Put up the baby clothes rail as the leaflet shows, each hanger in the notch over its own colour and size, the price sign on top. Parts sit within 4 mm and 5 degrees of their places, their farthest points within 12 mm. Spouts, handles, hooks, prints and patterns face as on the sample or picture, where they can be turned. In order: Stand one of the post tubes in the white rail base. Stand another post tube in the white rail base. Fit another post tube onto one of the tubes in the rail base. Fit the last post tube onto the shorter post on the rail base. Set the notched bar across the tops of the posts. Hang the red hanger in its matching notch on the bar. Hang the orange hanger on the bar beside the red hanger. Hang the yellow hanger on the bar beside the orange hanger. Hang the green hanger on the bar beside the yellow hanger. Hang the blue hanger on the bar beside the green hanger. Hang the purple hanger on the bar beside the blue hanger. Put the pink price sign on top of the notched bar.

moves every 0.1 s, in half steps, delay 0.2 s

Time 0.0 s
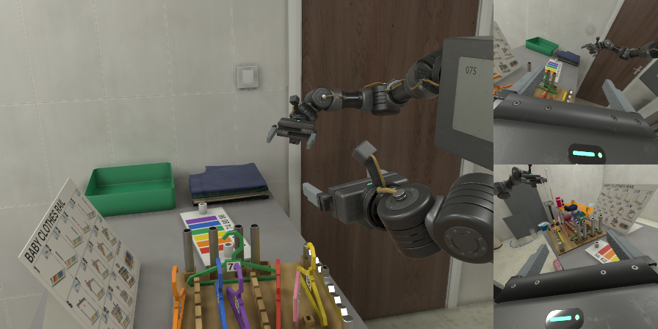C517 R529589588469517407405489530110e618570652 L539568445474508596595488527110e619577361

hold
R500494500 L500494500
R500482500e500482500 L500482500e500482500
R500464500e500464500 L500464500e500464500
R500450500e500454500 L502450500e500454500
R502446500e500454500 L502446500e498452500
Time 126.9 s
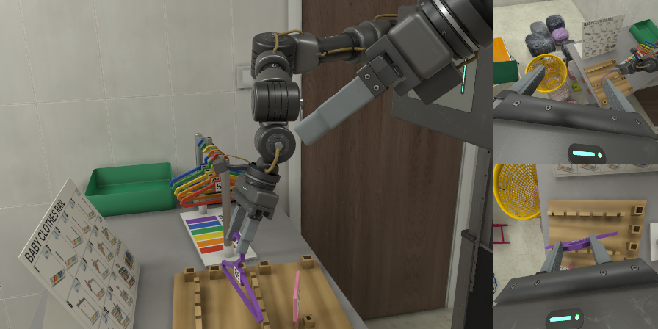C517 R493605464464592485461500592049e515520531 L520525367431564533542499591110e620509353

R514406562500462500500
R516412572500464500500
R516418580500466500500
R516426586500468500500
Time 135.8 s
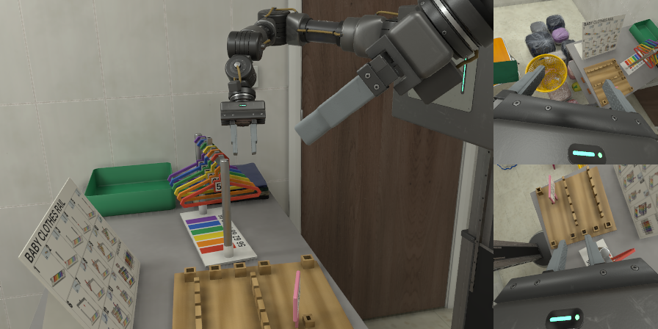C517 R500582524502582443400500497034e519510619 L520524367431564532542500591110e620509353

R539560409492504500500e468548431
R539560409492506500500
R537560409492508502500
R539562409492508502500
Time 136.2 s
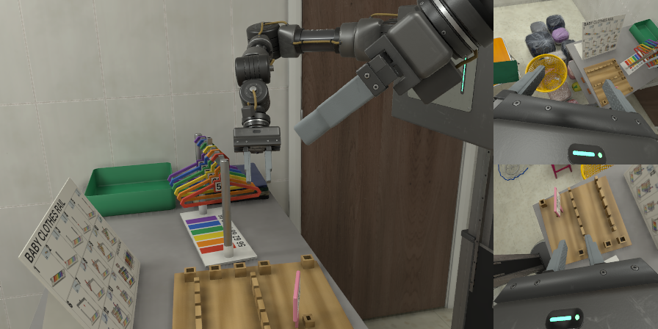C517 R507592507501579439400500499034e514518608 L520524367431564532542500591110e620509353

R539562411492510500500
R539564411492510500500
R534564413492510502500e500570422
R532564413492512502500
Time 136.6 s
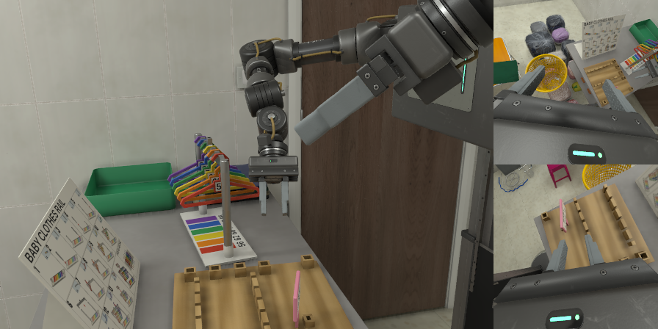C517 R516606486496575434400501506034e510535589 L520525367431564532542500591110e620509353

R528558425494510502500
R524548441498508502500
R515534458498506502500
R511522474498506500500
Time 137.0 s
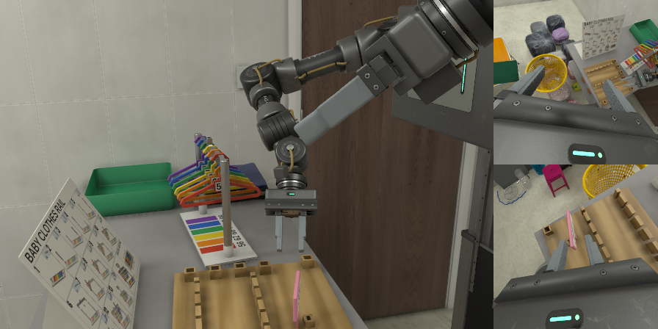C517 R522618469491572431401500513034e512548573 L520525367431564532542500591110e620509353

R506512490
hold
hold
hold
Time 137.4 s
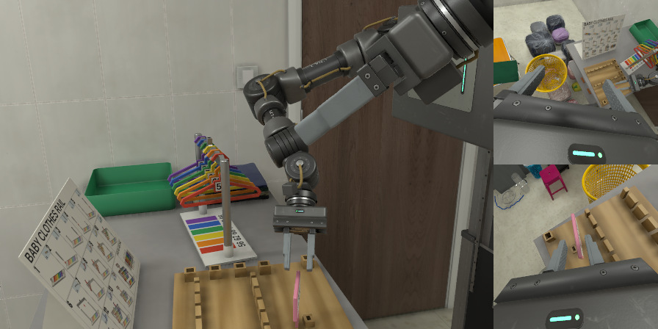C517 R524622464489572431401500517034e513552570 L520524367431564532542500591110e620509353

R498506496
R498514490
R499526482
R497536476
R497540472
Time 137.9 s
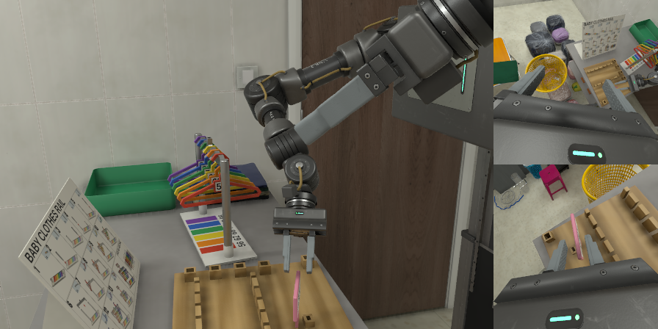C517 R524624463489572431401500517034e513553569 L520524367431564532542500591110e620509353

R497536472500500502500
R497528478
R496518486
R498508492
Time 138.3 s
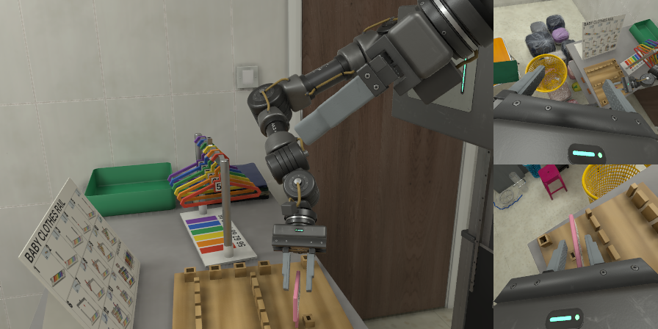C517 R523631458489572431401500516034e516558563 L520525367431564532542500591110e620509353

hold
hold
R500498502500500500466
hold
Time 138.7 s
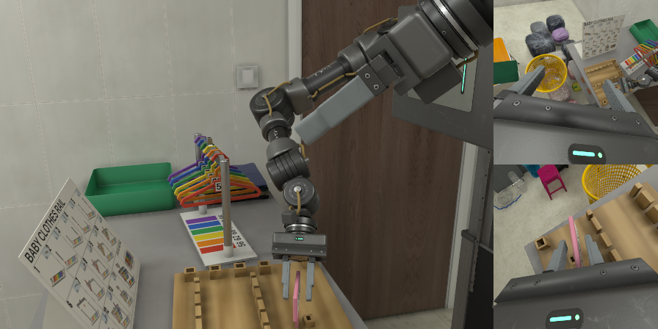C517 R523634456488572431401500516034e517559561 L520524367431564532542500591110e620509353

hold
hold
hold
hold
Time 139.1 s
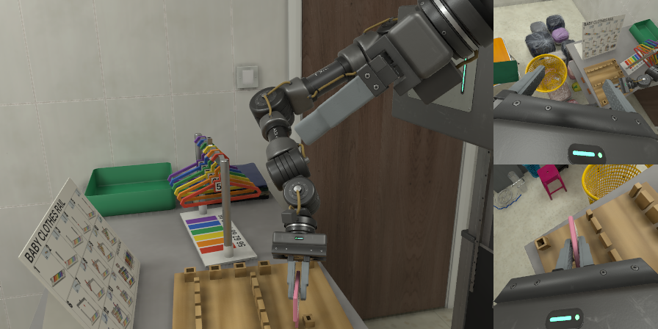C517 R523634456488572431401500516008e517559561 L520524367431564532542500591110e620509353

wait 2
R500490500
R500478500
R500460500
R500446502500498500500
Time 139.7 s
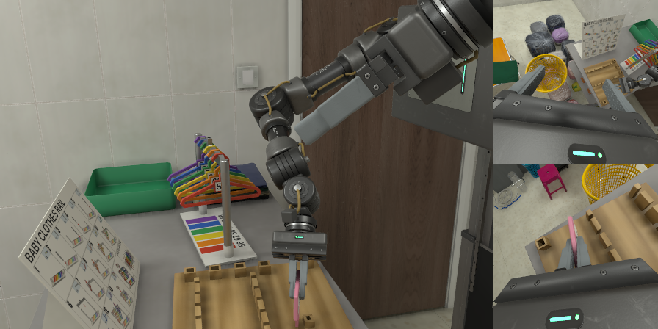C517 R523632456488572431401500517007e517559561 L520525367431564532542500591110e620509353

R496442514500494500500
R493446532500488500500
R484442554500486500500e476442553
R478434569500484500500
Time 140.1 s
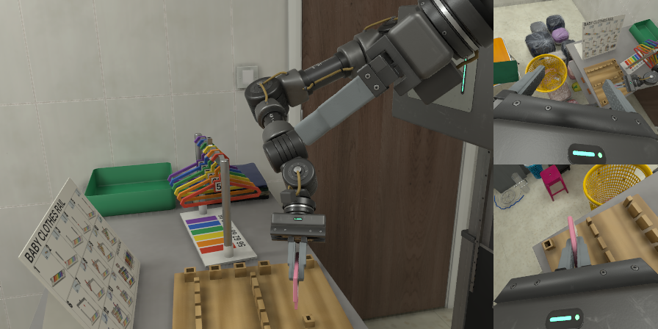C517 R522622458490572431401499514007e514553563 L520525367431564533542500591110e620509353

R476432579500482498500
R476432585500482498500
R474432587500484498500
R474432585500486500500
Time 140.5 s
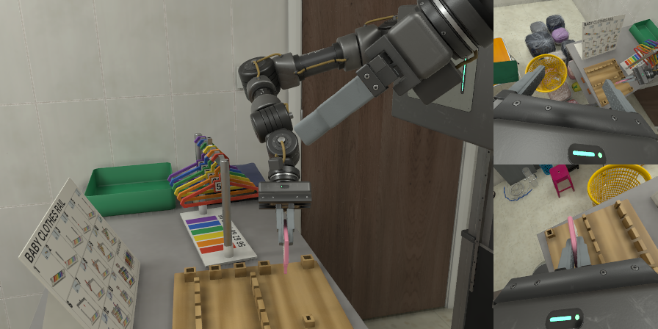C517 R518609472498572430400500502007e509540577 L520525367431564533542500591110e620509353

R472432587500488500500
R472432587500490500500
R472432587500492498500e520440579
R472434587502494498500
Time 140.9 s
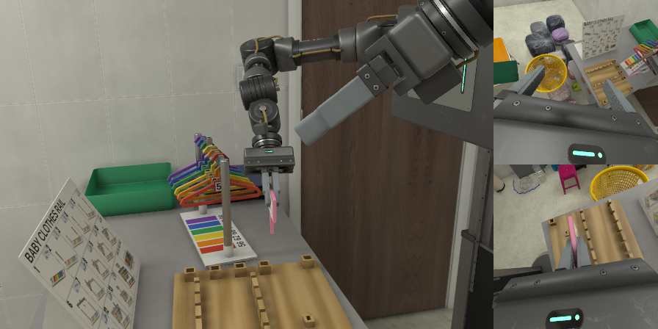C517 R512594490505572430400500493007e510528596 L520525367431564533542499591110e620509353

R474434587
R474436587500498500500
R471438591500498500500
R469442593500496500500
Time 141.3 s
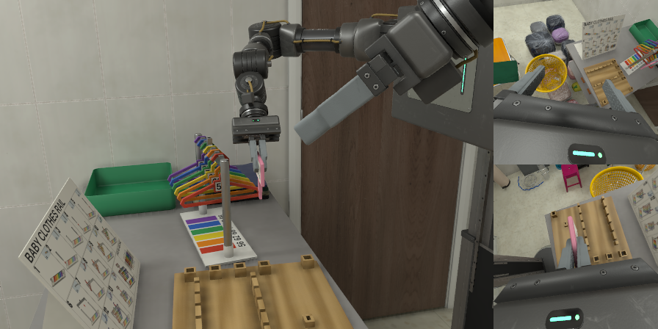C517 R506579511507572431401500490007e518514618 L520524367431564533542500591110e620510353

R465446595500496500500
R459452595500494500500e542468555
R453458593500492500500
R447462595500492498500
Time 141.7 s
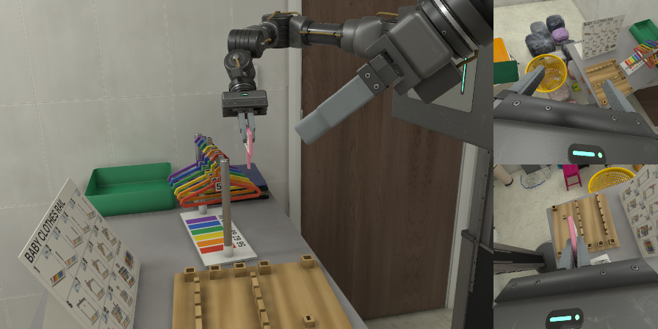C517 R500569528509572431401500487007e525510628 L520524367431564532542500591110e620510353

R443470592502490498500
R439472592502488500500
R437474590502488500500
R437480588502488500500
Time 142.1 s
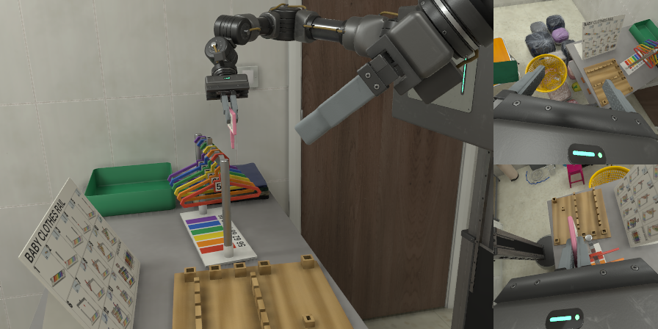C517 R489561547514572432402500481007e531505635 L520524367431564532542500591110e620510353

R444486578500488500500
R454492563500488500500
R469500541502490500500
R479504523502494500500
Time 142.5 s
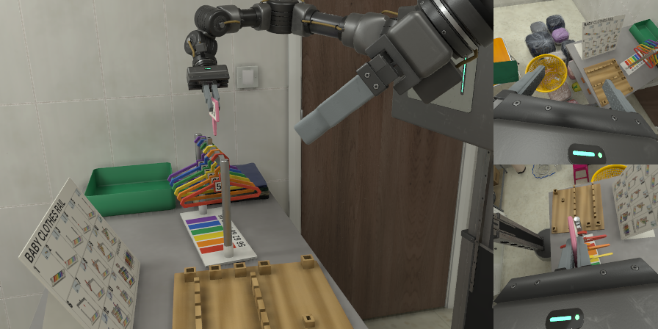C517 R476557566520571433404501471007e527497627 L520524367431564532542500591110e620510353

R492506512502496500500
hold
hold
R500500500
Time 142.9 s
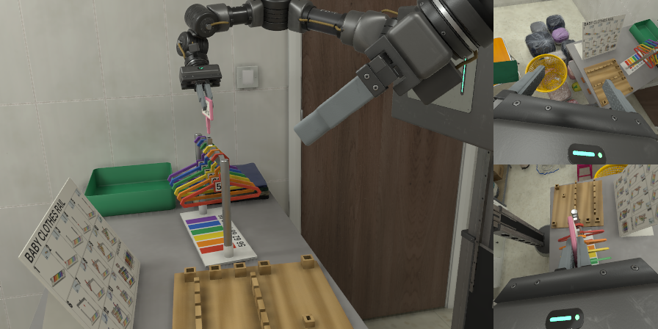C517 R474558569523572434405501468007e524495623 L520525367431564532542500591110e620510353

hold
R498508500
R500516502498500502500
R500520502
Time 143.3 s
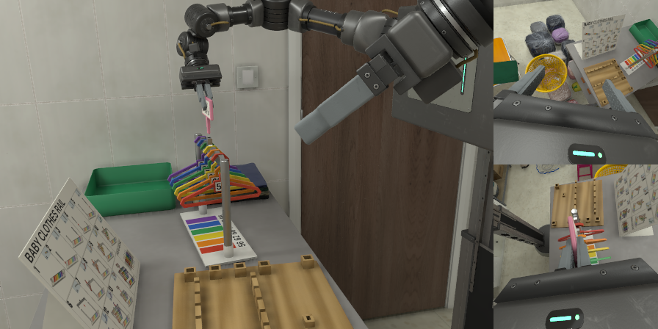C517 R474558570522572434405501468007e524495623 L520524367431564532542500591110e620510353

R500520502
R500524502
R500534500
R500542500
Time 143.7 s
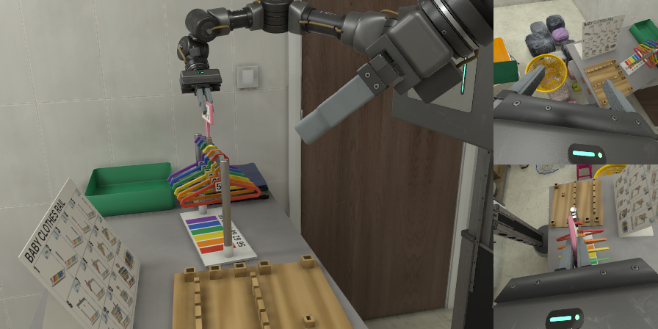C517 R474561570521571433405499468007e524497624 L520524367431564532542500591110e620509353

R498550502
hold
R496550502502502492500
hold
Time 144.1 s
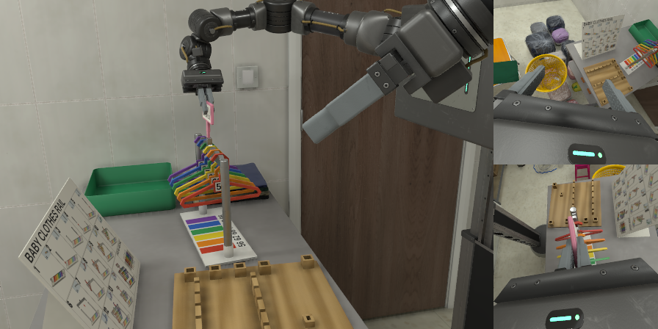C517 R474561570520571433405496468007e524498624 L522524367430564533542500591110e620510353

hold
R498546502
R498538502
R496528502
R496516500
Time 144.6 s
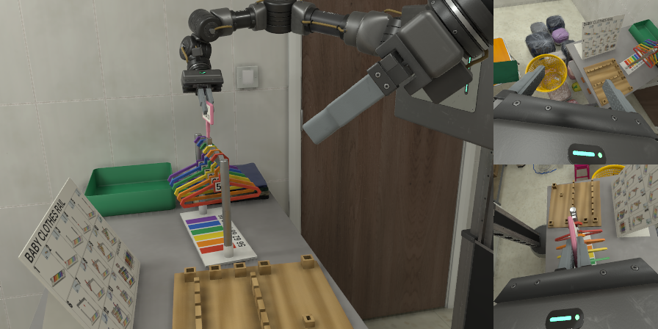C517 R474561570519571433405496469007e525498625 L521524367430564533542500591110e620510353

R498504500
R498494500
R500488500
R500482500
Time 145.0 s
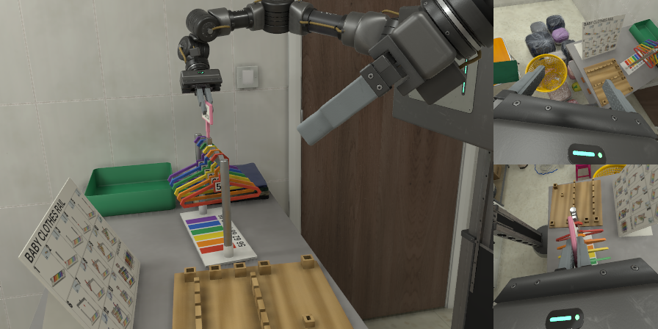C517 R474561569521571433405499469007e524497624 L520525367431564532542500591110e620510353

hold
hold
R500500500
hold
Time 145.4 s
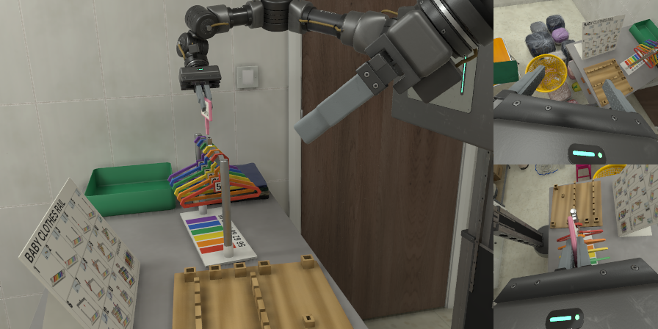C517 R473558570521571433405500469007e524496623 L520524367431564532542500591110e620510353

hold
hold
R504504500
R504508500
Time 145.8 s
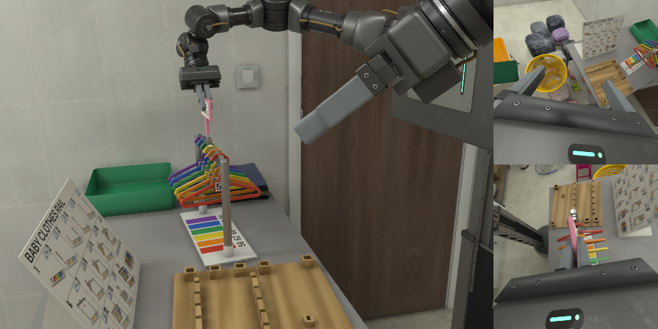C517 R473558570522571433405500469007e524495623 L520524367431564532542500591110e620510353

R502510500
R502510500
hold
hold
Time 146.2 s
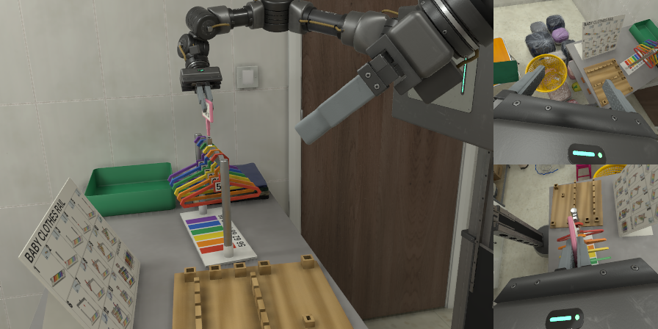C517 R474560570522572434405500469007e525497624 L520524367431564532542500591110e620510353

hold
R500502500
R500508500
R500514500
R500516500
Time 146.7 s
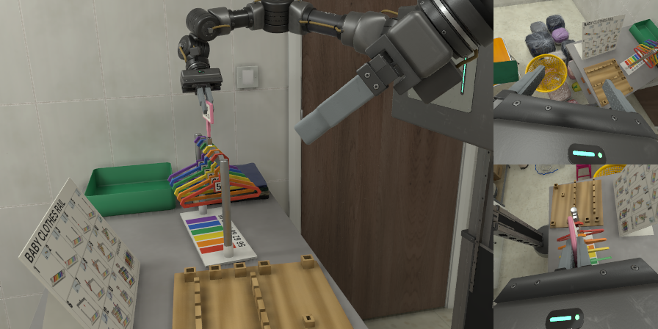C517 R474560570522571433405500469007e525497624 L520524367431564532542500591110e620510353

R500520500
R500522502
R500522500
R500518500
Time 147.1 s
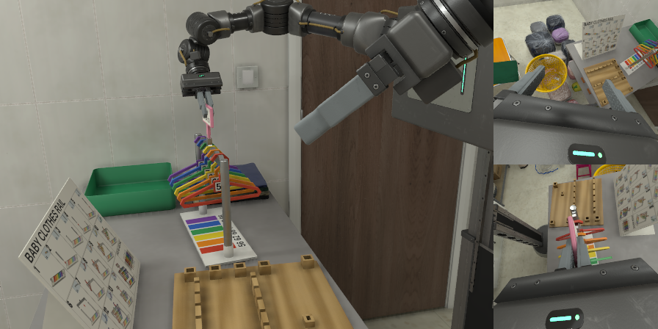C517 R474564570522571433405500469007e524499625 L520524367431564532542500591110e620510353

hold
hold
hold
hold
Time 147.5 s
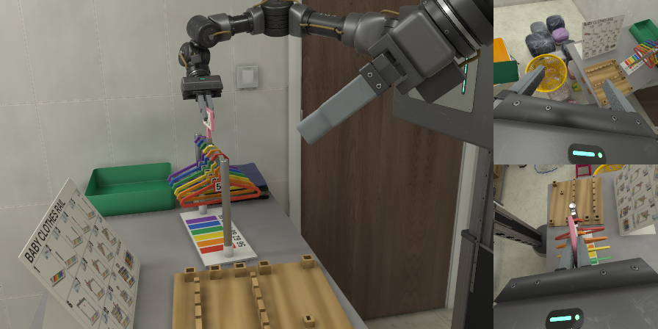C517 R474565570521572433405499469007e524500625 L520524367431564532542500591110e620510353

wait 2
R500510500
R500506502
R500502502
R500498502
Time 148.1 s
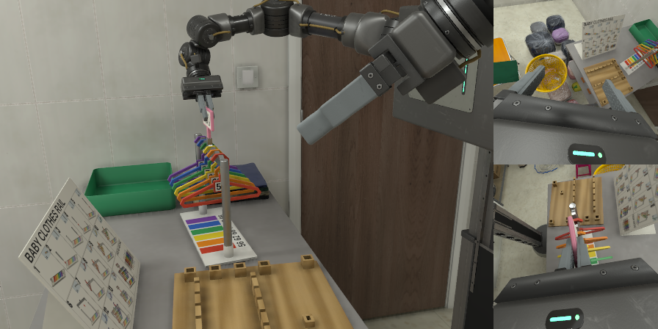C517 R474565570521572433405499469007e524500625 L520524367431564532542500591110e620510353

hold
hold
hold
R500504502
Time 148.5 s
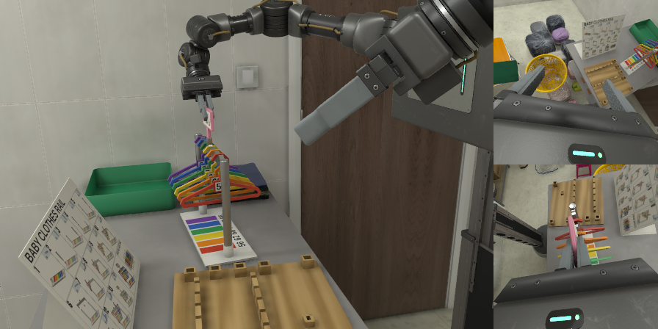C517 R474565570522571433405500469007e524500625 L520524367431564532542500591110e620510353

R500510502
R500516502502498500500
R500520502
R500522502
hold
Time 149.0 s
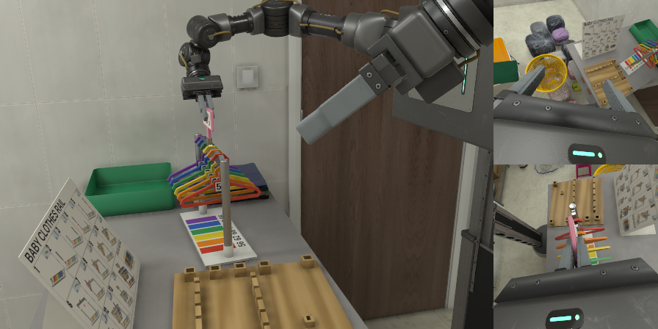C517 R474565570521571433405499469007e524500624 L520524367431564532542500591110e620509353

hold
R498516502
R498510502
R498504502
R500498504
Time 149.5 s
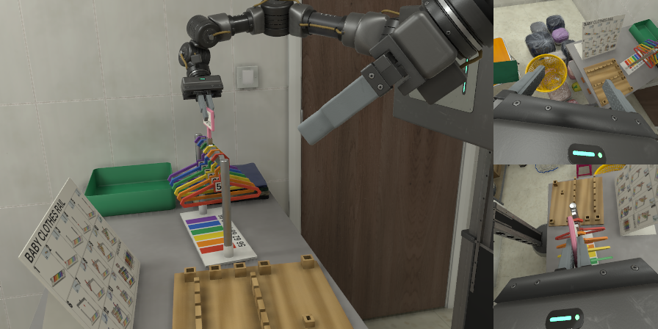C517 R474565570522572434405500468007e524499624 L520525367431564532542500591110e620510353

hold
hold
hold
hold
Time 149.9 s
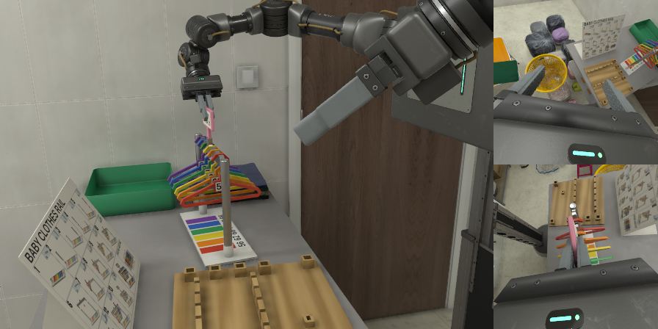C517 R474565570522571434405500468007e524499624 L520525367431564532542500591110e620510353

R500498502502500500527
hold
hold
R502500500500500500500
R500500500
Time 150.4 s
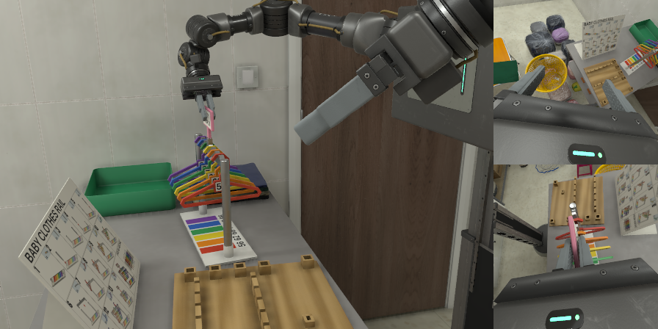C517 R474565570522572434405500468027e524499624 L520524367431564532542500591110e620510353

R500500500
hold
hold
hold
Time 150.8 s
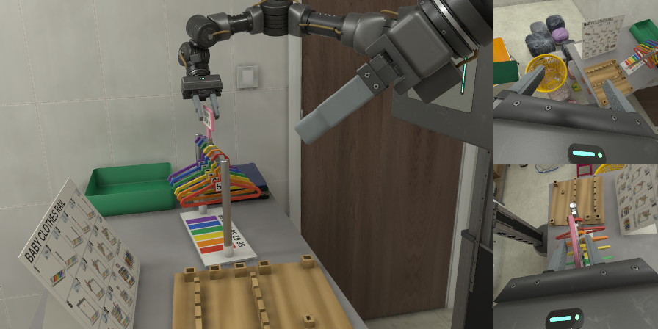C517 R474565570522572434405500468034e524499624 L520524367431564532542500591110e620510353

R500494504
R496488510
R493478520
R491470526
R491462528
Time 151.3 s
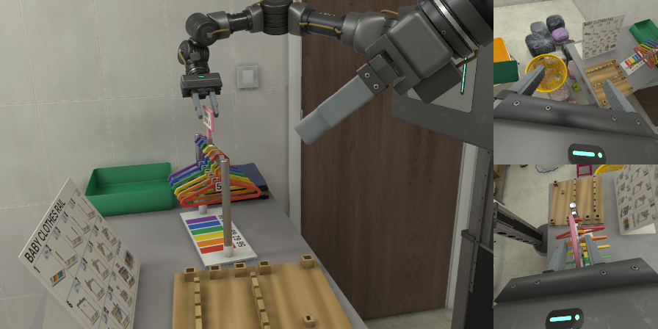C517 R474563572522572434405500468034e524498624 L520524367431564532542500591110e620510353

R491462524
R495470518
R498482510
R498490504
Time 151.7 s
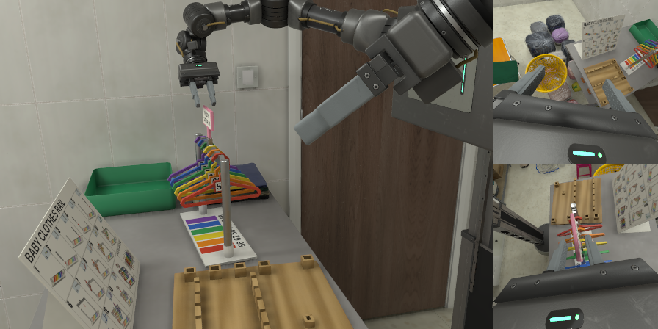C517 R472556577522572434405500468034e524492621 L520524367431564532542500591110e620510353

hold
hold
hold
R500496508
R497492518498500500540
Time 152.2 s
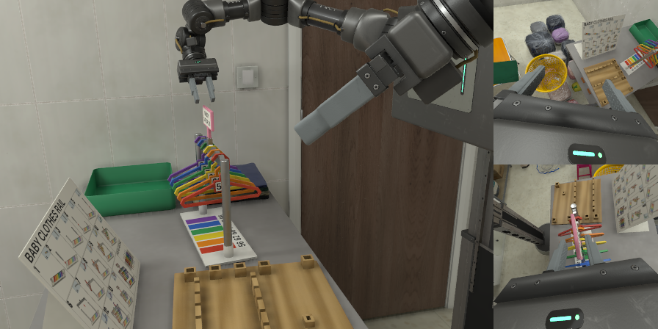C517 R471554578522572434405500468034e523490619 L520524367431564532542500591110e620510353

R493484534498504500540
R489482546498508500540e508486506
R487482550496516500540e515494522
R487484550492522498527
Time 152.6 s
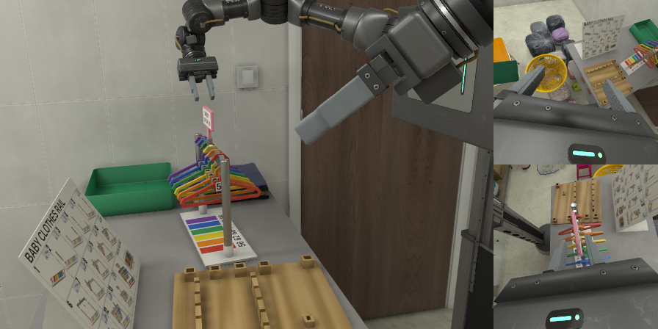C517 R471552581522571433405500469038e524489619 L520524367431564532542500591110e620510353

R484486554492528498500
R482486554492530498500
R483486550492528500500
R487488540492524500500
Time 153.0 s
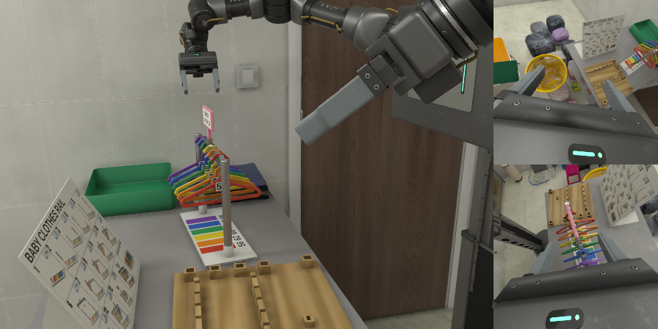C517 R467548593510568427401500487080e528490626 L520524367431564532542500591110e620509353

R491492526494516500500
R496496516498510500500
R496498508500504500500
hold
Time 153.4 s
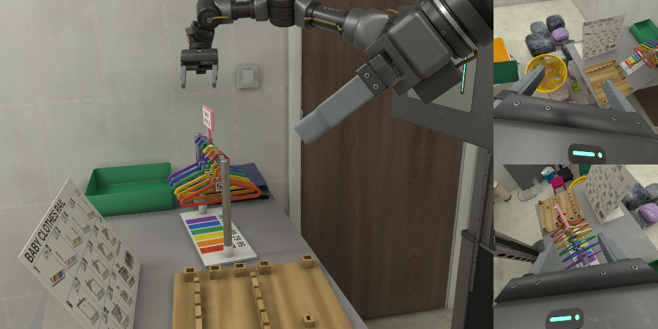C517 R465546601499564423400500501080e531492631 L520524367431564532542500591110e620509353

hold
hold
hold
hold
